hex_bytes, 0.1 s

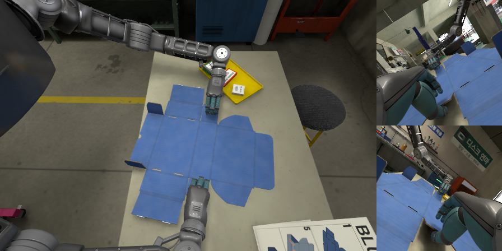R 14 629 107, 10 89 44, 19 -45 87, 30, tips 14 24 125, 21 69 125, 4 69 125, -12 70 121. L 79 630 442, -9 90 -43, 17 44 88, 31, tips 15 -24 125, 21 -69 126, 4 -70 125, -12 -70 122. Base. Camera 667, -2 87 50, 100 2 0

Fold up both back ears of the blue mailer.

8078B57E6800800800B058008008008008008008008008008008008008057587F080E804803AD3800800800800800800800800800800800800800800800
